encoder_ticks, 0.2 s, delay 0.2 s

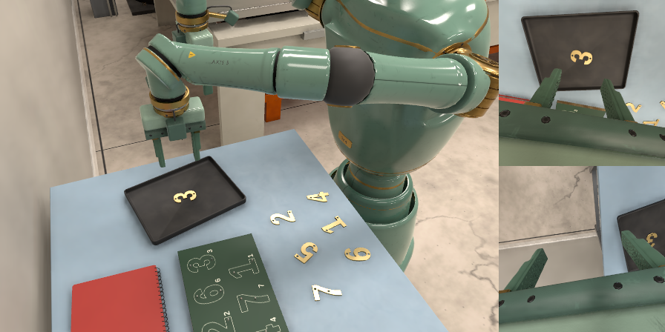R joints 132 30 -105 94 -100 108 -153, 519 -133 178, 0 0 -100, 0 100 0, 110. L joints 122 4 -113 51 151 -103 156, 635 57 125, 0 -1 -100, -99 14 -1, 59. Torso joints 224. Camera 761 657 650, -31 -66 -68, -90 43 0
3551,2386,855,3120,915,3272,303,110,3437,2088,758,2626,3762,878,3825,59,224

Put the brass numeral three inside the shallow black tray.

done
